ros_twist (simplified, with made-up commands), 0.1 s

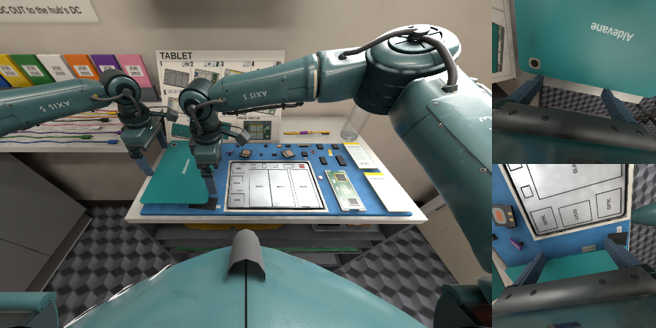R 415 84 44, 1 -1 -100, -100 0 -1, 110. L 475 272 43, 0 1 -100, -100 1 0, 110. Base. Head 0 46. Camera 110 0 389, 70 0 -72, 0 -100 0

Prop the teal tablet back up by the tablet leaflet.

right_twist: {linear: {x: 0.000, y: 0.000, z: 0.000}, angular: {x: 0.00, y: 0.00, z: 0.00}}
right_gripper: {position: 0.110}
left_twist: {linear: {x: 0.000, y: 0.000, z: 0.000}, angular: {x: 0.00, y: 0.00, z: 0.00}}
left_gripper: {position: 0.110}
cmd_vel: {linear: {x: 0.000, y: 0.000}, angular: {z: 0.00}}
head: {pan: 0.00, tilt: 0.00}
